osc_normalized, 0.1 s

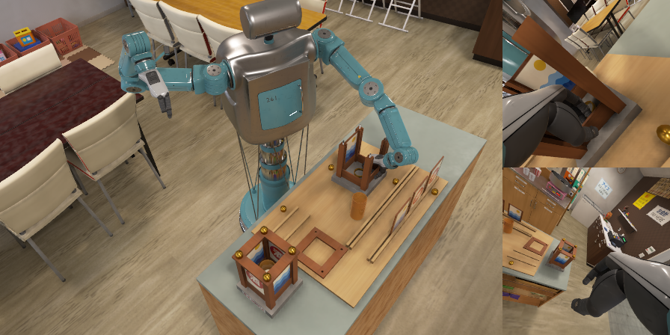R 240 -470 1355, 1 0 -100, 100 0 1, 20, tips 15 22 124, 15 71 126, 7 43 74. L 472 241 878, -3 -9 -100, 96 26 -5, 16, tips 15 -31 124, 21 -62 125, 4 -61 125. Base. Camera 1280 -565 2101, -65 22 -73, 42 90 -10

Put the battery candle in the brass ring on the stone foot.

[0.000, 0.000, 0.000, 0.000, 0.000, 0.000, 0.57, 0.000, 0.000, 0.000, 0.000, 0.000, 0.000, 0.000, 0.000, 0.000, 0.000, 0.000, 0.000, 0.000, 0.000, 0.000, 0.59, 0.000, 0.000, 0.000, 0.000, 0.000, 0.000, 0.000, 0.000, 0.000, 0.000, 0.000, 0.000]
